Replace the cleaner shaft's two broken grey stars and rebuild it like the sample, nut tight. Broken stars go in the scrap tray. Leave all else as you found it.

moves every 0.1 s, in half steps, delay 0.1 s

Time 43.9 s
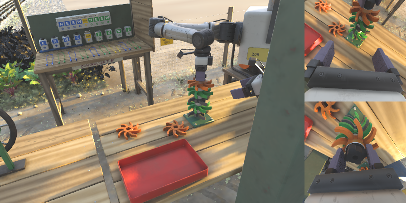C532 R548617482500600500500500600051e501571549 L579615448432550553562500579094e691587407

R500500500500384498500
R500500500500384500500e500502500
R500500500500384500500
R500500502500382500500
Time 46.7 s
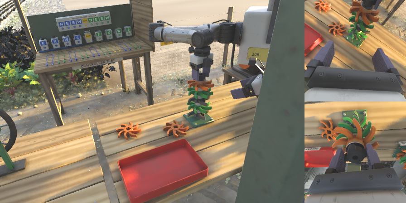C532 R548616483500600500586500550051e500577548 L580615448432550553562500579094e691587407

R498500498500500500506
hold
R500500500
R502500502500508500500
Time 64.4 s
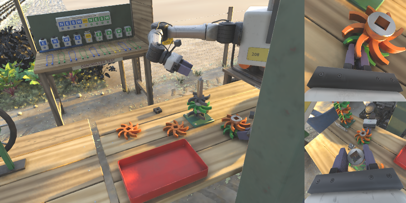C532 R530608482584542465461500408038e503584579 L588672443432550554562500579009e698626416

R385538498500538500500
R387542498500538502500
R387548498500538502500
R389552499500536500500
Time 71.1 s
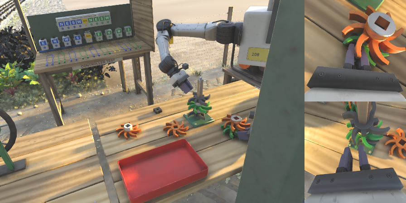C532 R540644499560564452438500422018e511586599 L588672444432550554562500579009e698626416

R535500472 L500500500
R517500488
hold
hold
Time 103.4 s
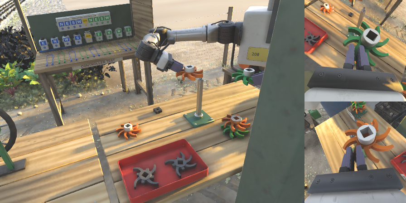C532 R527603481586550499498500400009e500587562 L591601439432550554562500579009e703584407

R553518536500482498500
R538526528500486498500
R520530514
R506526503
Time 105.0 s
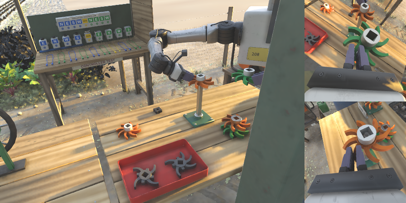C532 R539621489586550511512500401009e501592566 L591601439432550554562500579009e703584407

R500536500
R498550500
R498566500e499508494
R500582500e501516488
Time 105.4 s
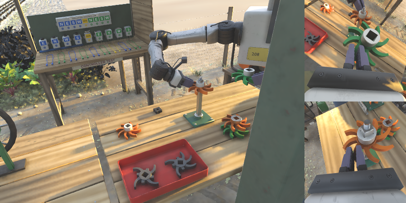C532 R539630489586549511512500401009e501593565 L591601439432550554562500579009e703584407

R500588500e502526486
R500594500e502528486
R500594500
R500588500
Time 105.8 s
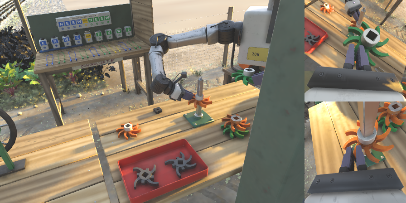C532 R539651489586549511512500401009e501600561 L591601439432550554562500579009e703584407

R498578500
R500556500
R500534500
R500516500
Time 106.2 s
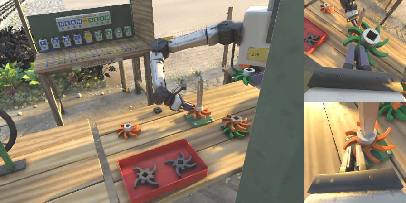C532 R539663489586549510512500401009e502604558 L591601439432550554562500579009e703584407

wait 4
R498500500500500500510
R498500500500500500509
hold
hold
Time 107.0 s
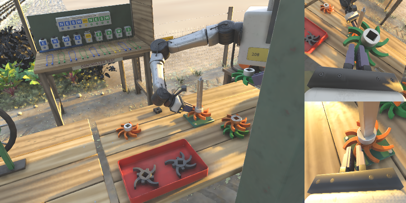C532 R539664489586550511512500401009e502605558 L591601439432550554562500579009e703584407

hold
hold
R498500498
R484498498 L493500507
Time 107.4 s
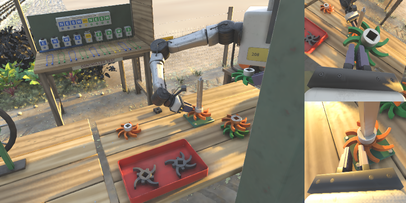C532 R539664489586550511512500401018e502605558 L591601439432550554562500579009e703584407

R465496494 L480500517
R433494492500502500500 L463500529
R404494489500508500500 L452502536e450484500
R386494492500524500500 L445502541e440476503
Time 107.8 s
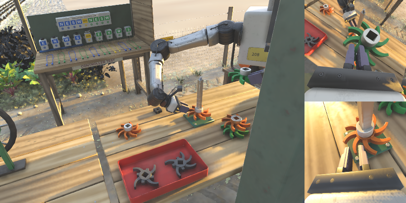C532 R531664488586550510511500401018e502605556 L587601442432550554562500579009e699583407

R380494494500542500500e497488510 L443502543e438480501
R377494501500554502500 L445502545
R373490501498560502500 L445500545
R371496499500562500500 L443504543
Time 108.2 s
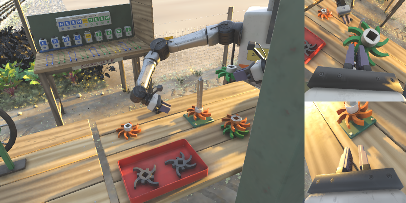C532 R507662487586550488486500401018e502603558 L575601451432550554562500579009e686579408

R369494498500562500500 L445502545
R367494500500562500500 L445502545500498500500
R369494500500562502500 L445502543
R373496499500560502500 L443500543
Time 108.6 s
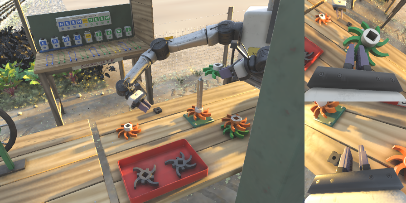C532 R480661487573550452445500416018e502604559 L563602460432550553561500579009e673576411

R385498498500554500500 L447504543
R414508488500544500500 L454516536
R447520478500532500500 L463528529
R480528470500518500500 L480532517
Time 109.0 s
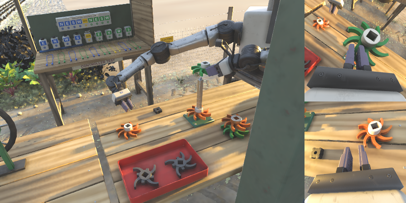C532 R455661486548550428417500445018e503609550 L551604470432550553561500579009e658576416

R501528472 L493528507
R508518481 L500516500
hold
hold
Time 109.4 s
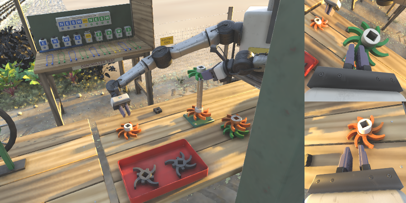C532 R455665482544550425414500449018e504612547 L550609471432550553561500579009e657578417

hold
R505506491500502500500 L500508500500502500500
R512514478 L500518500
R520524465 L500528502e498514500
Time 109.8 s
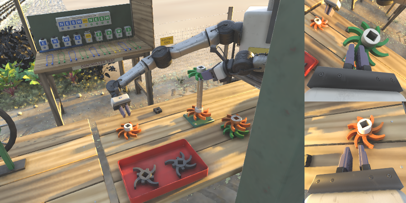C532 R455666481543550425413500450018e504613547 L549610471432550553562500579009e656579417

R525530455500502500500 L500532500e498514500
R523526457 L500532500e498520500
R515516472 L502532498e498520500
R507506487 L500534500
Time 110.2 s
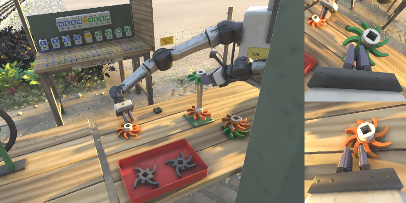C532 R459671473543550425413500451018e505615544 L549616471432550554562500578009e656582417

L500532500
L500534500
L500536500
L500548500
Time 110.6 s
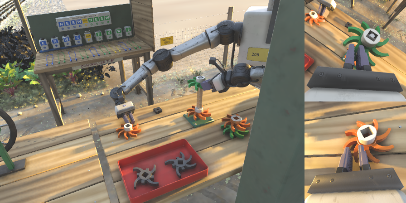C532 R460672472543550425413500451018e505615544 L549623472432550554562500579009e656586417

L500564500
L500582500
L500588500
L500588500
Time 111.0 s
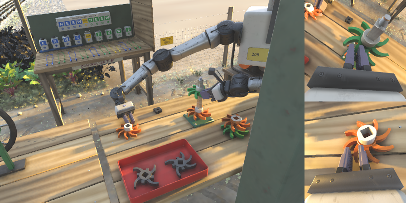C532 R460672472543550425413500451018e505615544 L549636471432550554562500578009e655596418

L500578500
L500558500e499542512
L500534500
L500514500
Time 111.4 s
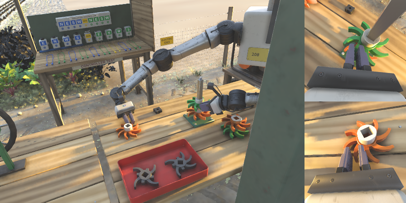C532 R460672472543550425413500451018e505615543 L549653472432550554562500579009e655609421

hold
L500500500
hold
R500500500500500500482 L500500500500502500510
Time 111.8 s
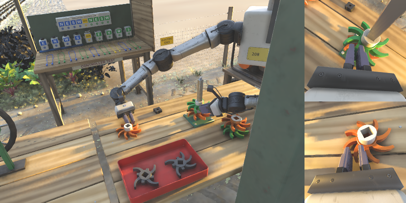C532 R460672472543550425413500451018e505615543 L549654472432550554562500579009e655609421

L500500500500502500509
L500500500500500500500
hold
hold
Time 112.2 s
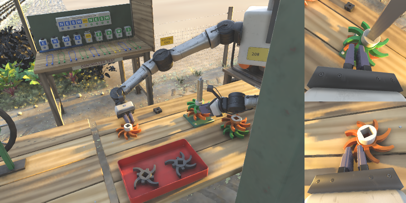C532 R460672472543550425413500451010e505615543 L549654472432550554562500578014e656610421

hold
R500498500 L502500498
R500488500 L513498490
R500472500 L528498479
R504450500500498500500 L551494458
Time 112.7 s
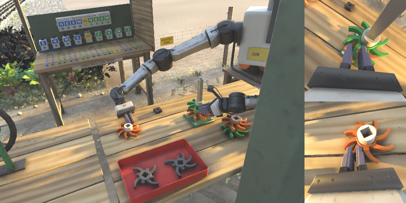C532 R460671472543550425413500451009e505614544 L550654471432550554562500578018e657610421

R510432501500496500500 L573488441
R523428505498490500500e484448548 L587474433
R535430508498486500500 L591462433
R543436509500482500500 L591458433e605480471
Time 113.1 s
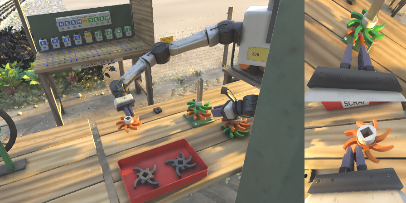C532 R463659472545550426415500448009e502606553 L564651460432550554562500578018e672609414

R548440510500480500500 L593470432e605488481
R552440510500478498500 L593498432e604510493
R554440512498476498500 L591528435e601528504
R554442512500476500500 L585552439
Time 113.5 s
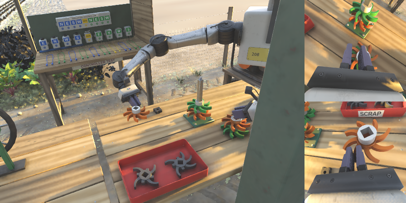C532 R472646474555550433422500437009e501598561 L583645446432550553562500578018e694608410

R552440512500478500500 L574564447
R552440512500478498500 L546568466500498500500
R552440512498476498500 L519564488
R550440510498476500500 L495548505
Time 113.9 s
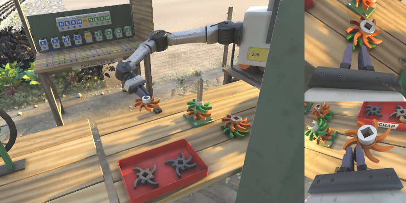C532 R484634476565550443434500425009e501593567 L599658435432550553562500579018e709616413

R550440512500478500500 L483534510
R552440510500478500500 L485516510
R552442512500478498500
R552442512500478498500
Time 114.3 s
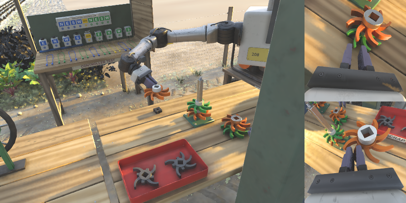C532 R495622479573551454447500415009e501590571 L597665436432550553561500579018e707621415

R552442512500476498500
R556446511500476500500
R560452513498474500500
R566460516498472498500
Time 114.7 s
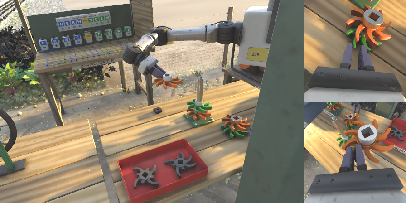C532 R506610481580550467462500408009e501588571 L597665436432550553561500579018e707621415

R568468516500470498500
R572478515500468500500e497492490
R575486517500466500500e497490488
R575494519500466498500
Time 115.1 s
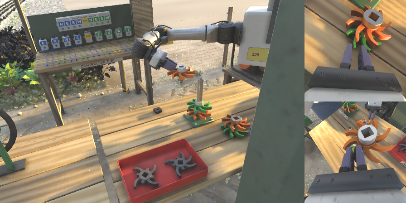C532 R522603485585551487486500401009e501586570 L597665436432550553561500579018e707621415

R573500519500468498500 L500502500
R562512517500472500500
R550522512500478500500
R529530507500486498500
